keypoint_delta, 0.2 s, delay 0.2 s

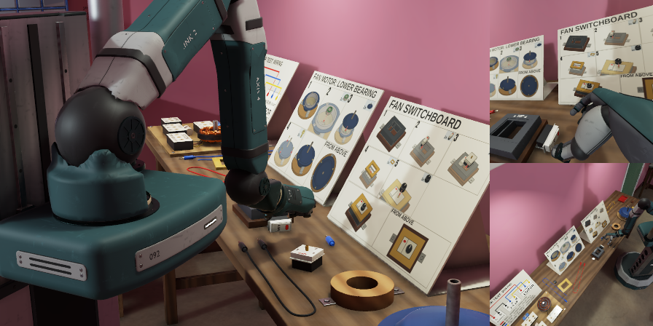R 75 454 1338, -14 64 76, 98 0 18, 42, tips 15 8 124, 15 86 125, 6 44 74. Base. Camera 509, -1 25 97, 100 3 0

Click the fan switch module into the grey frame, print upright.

R495528534498500496488500499t500500500i500500501m500500500 B500500500
